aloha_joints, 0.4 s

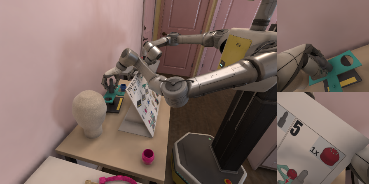R joints 65 55 -66 103 -131 65 -111, 639 -143 119, 0 10 -100, 100 2 0, 104, tips 8 -19 128, 25 122 129, 6 122 130, -11 123 126. L joints 62 20 -53 77 28 -84 67, 789 45 144, 0 0 -100, -99 -15 0, 28, tips 15 -31 134, 25 -76 136, 7 -74 134, -11 -70 131. Torso joints 658. Base. Camera 556 786 558, 7 -86 -50, -99 -11 5
[1.089, 0.357, -0.931, 1.340, 0.480, -1.458, 1.167, 0.27, 0.015, -0.031, 0.134, 0.025, -0.076, 0.136, 0.007, -0.074, 0.134, -0.011, -0.070, 0.131, 1.128, 0.963, -1.149, 1.806, -2.288, 1.136, -1.942, 1.00, 0.008, -0.019, 0.128, 0.025, 0.122, 0.129, 0.006, 0.122, 0.130, -0.011, 0.123, 0.126, 0.658, 0.000, 0.000, 0.000]

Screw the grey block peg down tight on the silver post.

[1.120, 0.514, -0.922, 1.336, 1.058, -1.065, 0.184, 0.13, 0.016, -0.045, 0.130, 0.024, -0.064, 0.133, 0.007, -0.071, 0.134, -0.011, -0.070, 0.131, 1.128, 0.964, -1.149, 1.808, -2.288, 1.138, -1.941, 1.00, 0.008, -0.019, 0.128, 0.025, 0.122, 0.129, 0.006, 0.122, 0.130, -0.011, 0.122, 0.127, 0.658, 0.000, 0.000, 0.000]
